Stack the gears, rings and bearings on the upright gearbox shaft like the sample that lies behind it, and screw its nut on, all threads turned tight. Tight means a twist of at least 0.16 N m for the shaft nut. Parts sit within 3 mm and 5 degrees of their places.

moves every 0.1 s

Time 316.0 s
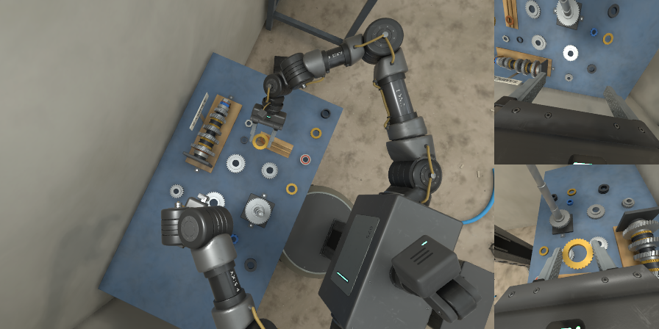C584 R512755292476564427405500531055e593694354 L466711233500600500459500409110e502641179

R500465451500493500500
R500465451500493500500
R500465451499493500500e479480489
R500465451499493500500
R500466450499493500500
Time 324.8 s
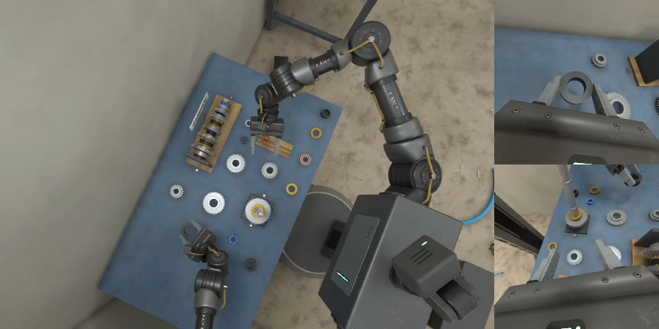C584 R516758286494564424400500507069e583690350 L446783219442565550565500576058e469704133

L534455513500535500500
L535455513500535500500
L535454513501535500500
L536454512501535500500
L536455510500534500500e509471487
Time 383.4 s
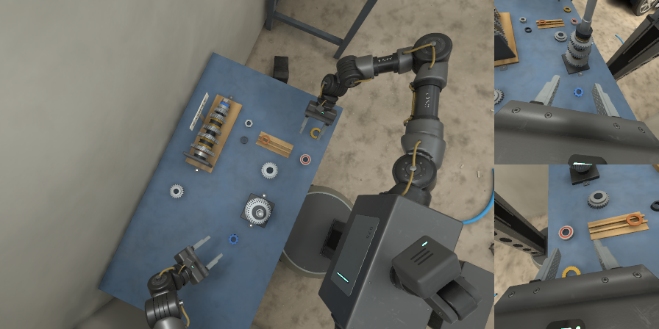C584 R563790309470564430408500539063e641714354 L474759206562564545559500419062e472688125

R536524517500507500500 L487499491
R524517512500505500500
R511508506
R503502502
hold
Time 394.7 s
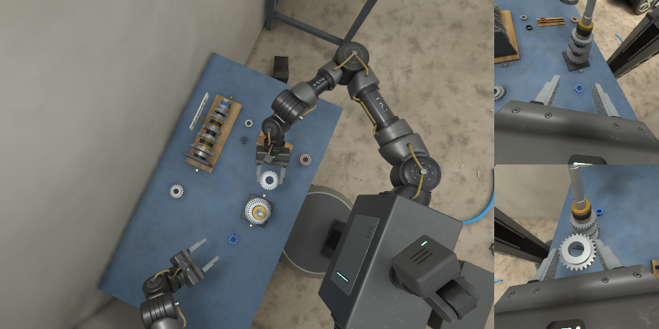C584 R521760262494564424400500509067e578716349 L470758204562564545559500419062e472687126

R494443481
R494443480500499500500
R494444478
R493448474e478469488
R489466465
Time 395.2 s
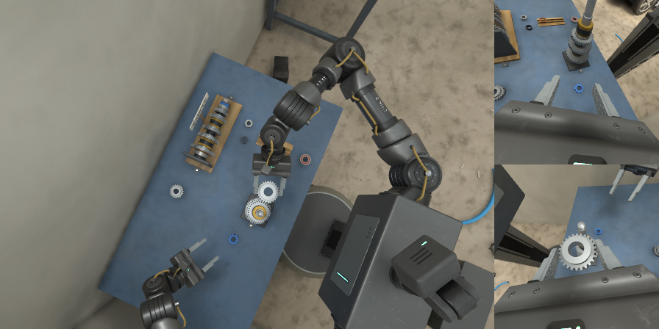C584 R517731249494565424400500508067e569701345 L470758204562564545559500419062e472687126

R486487456
R486506456
R489515466
R494513481
hold
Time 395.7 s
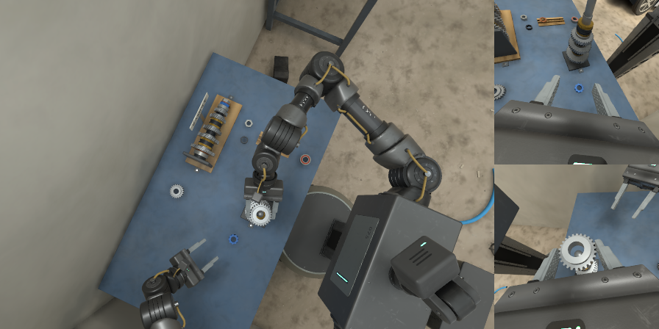C584 R512734233494565424400500508067e554702334 L470759204562564545559500419062e472687126

hold
hold
hold
R500509500
R501520500
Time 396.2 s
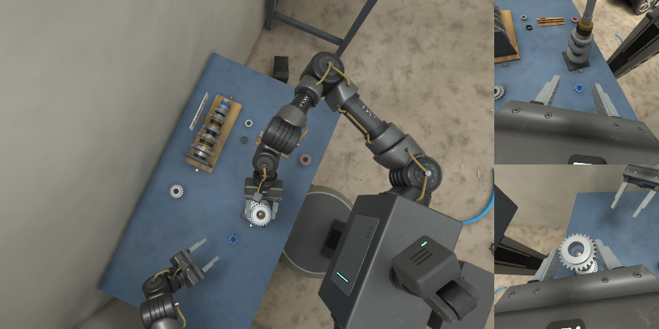C584 R512735233494565424400500508067e554703334 L470759204562564545559500419062e472687126

R501533500
R501539501
R500539501
R500533500
R500522500
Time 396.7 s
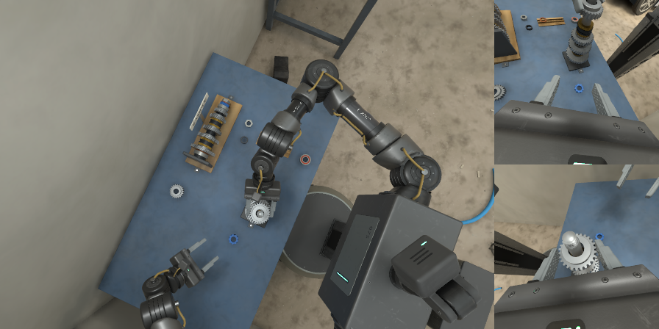C584 R512754233494565424400500508067e555714334 L470759204562564545559500419062e472687126

R501515500
R501513500
R501515500
R500510501
hold
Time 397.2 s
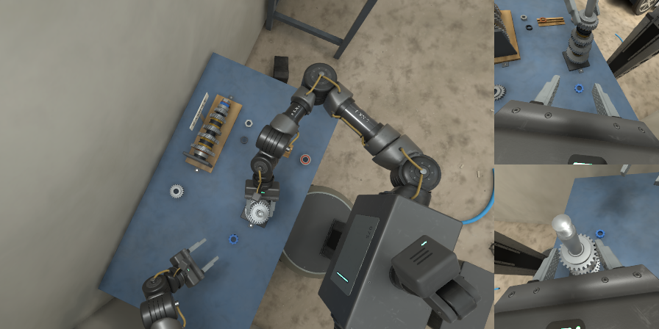C584 R512760233494564424400500508067e556719334 L470759204562564545559500419062e472687126

R500500500
hold
hold
R501500500500500500515
hold
hold
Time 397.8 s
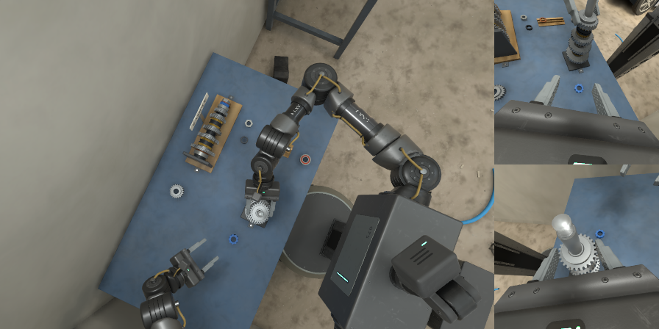C584 R512760233494564424400500508075e556719334 L470759204562564545559500419062e472687126

hold
R500500500
hold
R500497509
R501492524
R500490540500501500465
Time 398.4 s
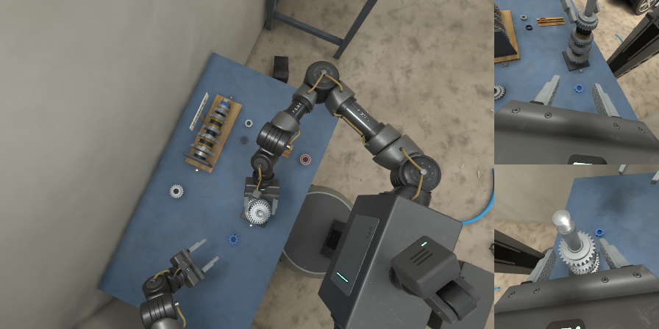C584 R512759237494565424400500508082e558718336 L470759204562564545559500419062e472687126

R498493550500502500500
R495501554500503500500e529490521
R491509555500505500500e528493519
R488516553500506500500
R487520552500506500500
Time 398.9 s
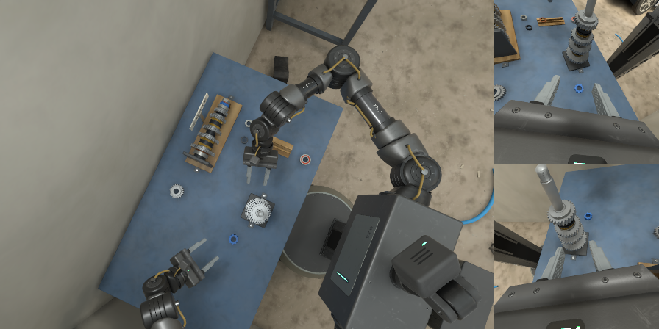C584 R510760260490564424401500513047e572715346 L471759204562564545559500419062e472687126

R487521551500505500500
R488522551500506500500
R488522551500506500500
R487521551500506500500
R487523549501506500500
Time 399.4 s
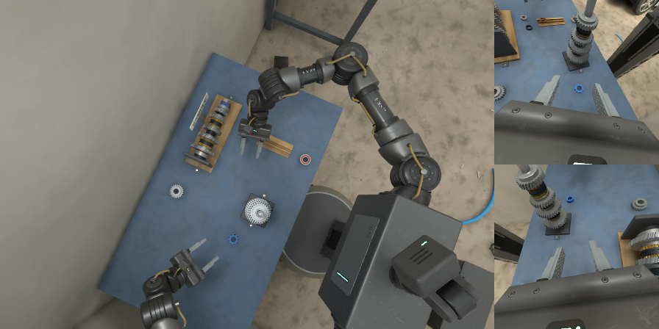C584 R503771289482564425403500524047e578716349 L471758204562564545559500419062e472687126

R488528547501506500500
R490536539501506500500
R492544529500505500500
R495547517500504500500
R498543508501503500500
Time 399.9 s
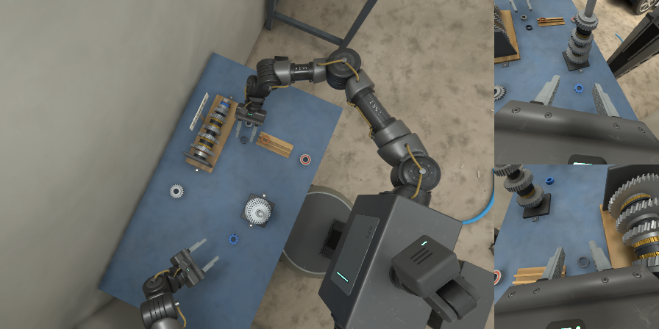C584 R498790306476564427405500532047e576722346 L471759204562564545559500419062e472687126

R499530502501502500500
R500514499
hold
hold
hold
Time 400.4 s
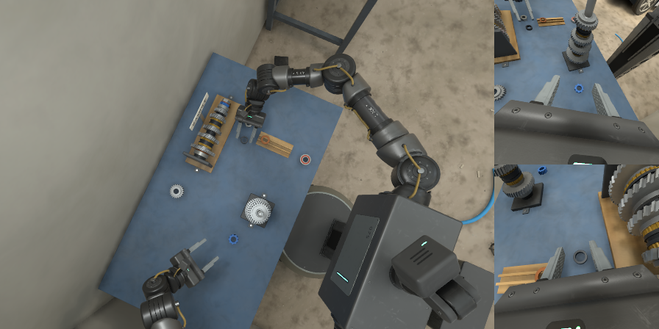C584 R498798307474564428406500534047e575726345 L471759204562564545559500419062e472687126

R500510500
R499519500
R500524499
R499520500
R501513500
